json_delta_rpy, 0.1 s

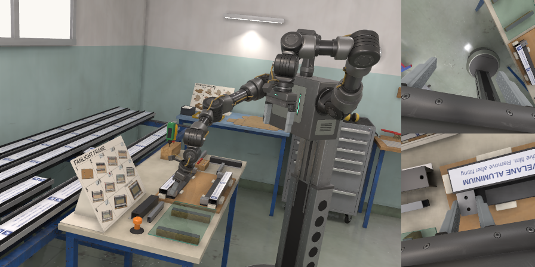R 637 -110 867, 26 -23 -94, -67 -74 0, 29. L 487 368 1310, 0 0 -100, 0 -100 0, 110. Base. Camera 1358 1406 1593, -47 -85 -25, -88 45 11

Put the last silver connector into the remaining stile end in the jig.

{"right": {"position": {"x": -0.3, "y": -0.2, "z": -2.8}, "grip": 0.00}}
